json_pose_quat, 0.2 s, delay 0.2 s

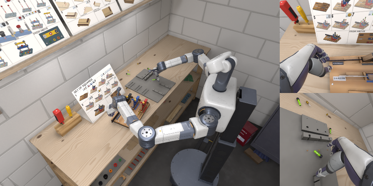R 563 -437 52, -7 -6 -100, 65 -76 0, 66, tips 16 -9 124, 15 100 126, 6 43 74, -10 40 66, -22 39 60. L 690 153 147, -13 -40 -91, -94 -25 24, 18, tips 15 -31 124, 21 -64 125, 4 -63 125, -12 -64 122, -27 -66 110. Base. Camera 172 970 1253, 26 -67 -70, -93 -36 -1
{"right": {"position": [0.563, -0.437, 0.052], "rotation": [0.016, 0.938, 0.344, -0.045], "gripper": 0.066, "thumb": [0.016, -0.009, 0.124], "index": [0.015, 0.100, 0.126], "middle": [0.006, 0.043, 0.074], "ring": [-0.010, 0.040, 0.066], "little": [-0.022, 0.039, 0.060]}, "left": {"position": [0.690, 0.153, 0.147], "rotation": [0.204, 0.788, -0.577, 0.067], "gripper": 0.018, "thumb": [0.015, -0.031, 0.124], "index": [0.021, -0.064, 0.125], "middle": [0.004, -0.063, 0.125], "ring": [-0.012, -0.064, 0.122], "little": [-0.027, -0.066, 0.110]}, "base": [0.000, 0.000, 0.000]}

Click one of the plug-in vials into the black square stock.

{"right": {"position": [0.565, -0.437, 0.053], "rotation": [0.038, 0.822, 0.566, -0.055], "gripper": 0.036, "thumb": [0.016, 0.013, 0.112], "index": [0.015, 0.081, 0.111]}, "left": {"position": [0.690, 0.153, 0.148]}}
